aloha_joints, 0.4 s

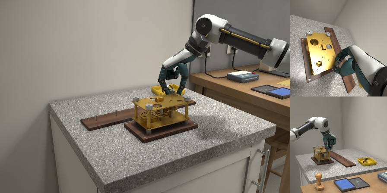R joints 17 43 92 50 -73 -13, 503 -445 974, -2 -1 -100, 97 25 -2, 22, tips 16 29 125, 24 66 126, 7 65 125, -10 40 63, -22 39 56. Torso joints 440. Base. Camera 200 306 1227, 45 -83 -32, -88 -48 0
[0.292, 0.743, 1.608, 0.878, -1.274, -0.225, 0.23, 0.016, 0.029, 0.125, 0.024, 0.066, 0.126, 0.007, 0.065, 0.125, -0.010, 0.040, 0.063, -0.022, 0.039, 0.056, 0.440, 0.000, 0.000, 0.000]

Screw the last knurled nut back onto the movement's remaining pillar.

[0.614, 0.697, 1.185, 1.183, -1.636, -1.146, 0.23, 0.016, 0.029, 0.125, 0.024, 0.065, 0.125, 0.007, 0.064, 0.125, -0.010, 0.041, 0.065, -0.022, 0.039, 0.059, 0.440, 0.000, 0.000, 0.000]
